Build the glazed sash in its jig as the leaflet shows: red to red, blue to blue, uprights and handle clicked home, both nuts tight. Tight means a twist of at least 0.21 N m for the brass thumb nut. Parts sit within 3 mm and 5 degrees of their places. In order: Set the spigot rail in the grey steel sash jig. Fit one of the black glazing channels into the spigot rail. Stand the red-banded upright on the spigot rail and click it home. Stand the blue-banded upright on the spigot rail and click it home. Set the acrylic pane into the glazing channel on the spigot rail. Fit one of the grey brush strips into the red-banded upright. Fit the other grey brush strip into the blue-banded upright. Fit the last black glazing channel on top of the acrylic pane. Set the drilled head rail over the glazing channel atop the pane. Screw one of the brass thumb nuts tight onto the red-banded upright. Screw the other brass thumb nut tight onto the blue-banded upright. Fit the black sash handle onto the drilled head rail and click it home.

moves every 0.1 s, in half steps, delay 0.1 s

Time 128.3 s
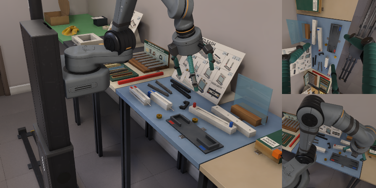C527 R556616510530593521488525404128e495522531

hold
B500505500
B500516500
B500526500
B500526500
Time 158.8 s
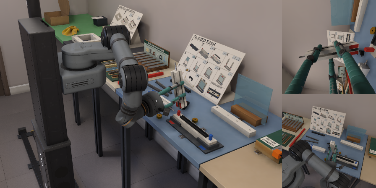C527 R548650554581488557543579456051e496607486

R505516493508516524500
R503510496504506511500
hold
R500500500500500500500
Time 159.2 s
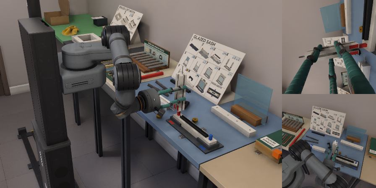C527 R549653552588499548525587457051e490605484

hold
hold
hold
R500504500
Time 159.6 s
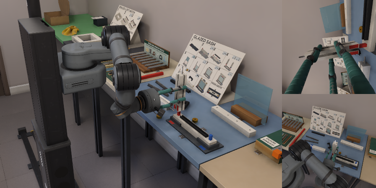C527 R549653552588499548525587457051e490605484

R498508500500498502500
R498510500
R500510500
R500512500
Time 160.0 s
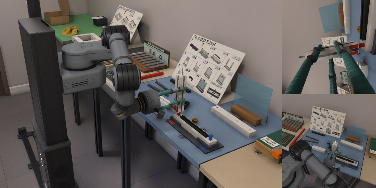C527 R549654552587500549525587457051e490605484

R500512500
R500512500
R500510500
R500510500
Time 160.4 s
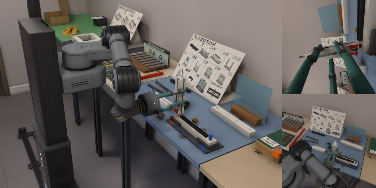C527 R549657552587499549525587457051e490608485

R500512500
R500512500
R500510500
R500510500
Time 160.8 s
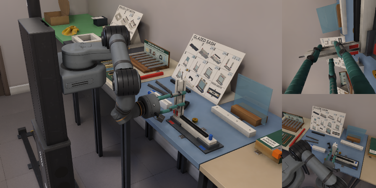C527 R549659552587499549525587457051e490610485

R500512500
R500512500
R500500500500500500500
hold
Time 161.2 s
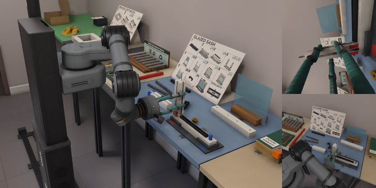C527 R548661552587498549526587457051e490612485

R502500500500500502500
R500498500
hold
hold
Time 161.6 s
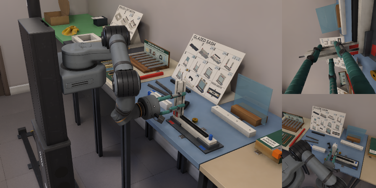C527 R549661552587499549525587457051e490611485

R500500500500500500516
hold
hold
hold
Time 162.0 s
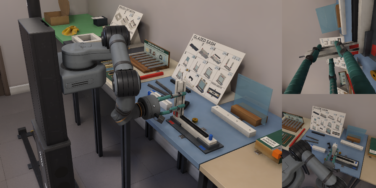C527 R549661552587500549525587456059e490611485

hold
hold
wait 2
R474500487
R450498475499498496500
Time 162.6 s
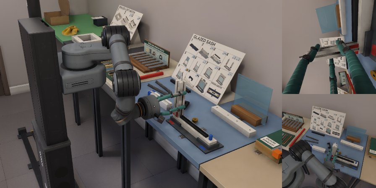C527 R548661552587500549525587457068e490611485

R439494468494490479500
R437494476485478461503
R441494491479472447500
R445492502479470439500
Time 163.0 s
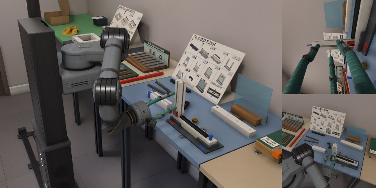C527 R535660546581487558546576454069e475616478

R450492509477472437500
R455490514475474436500
R460490519475474434500
R465492522473476434500
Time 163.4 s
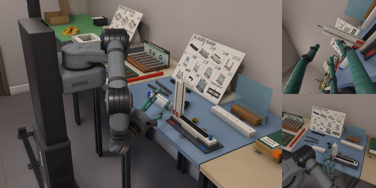C527 R524657548555467577582537457071e484624478

R469492525473478436500
R469492527473478438500
R471494527471478438500
R476496530468478439500
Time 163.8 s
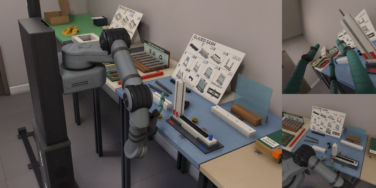C527 R517656554523466591595486471071e500623482

R478496533468478441500
R480496533466478441500
R484498534464476441500
R486500534464476443500
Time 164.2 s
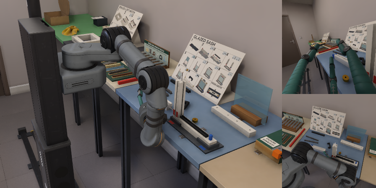C527 R513655560495487599580440496071e514609488

R489500537463476446500
R493500537461476446500
R497502538461474448500e506382599
R499502538460472450500
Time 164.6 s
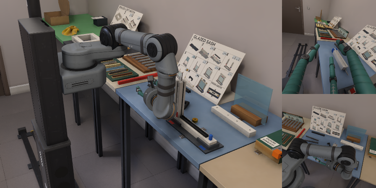C527 R511655568479522595547417530071e521584503

R503504541458468452500
R506504544458466452500
R510504545460466454500
R514506543460464454500
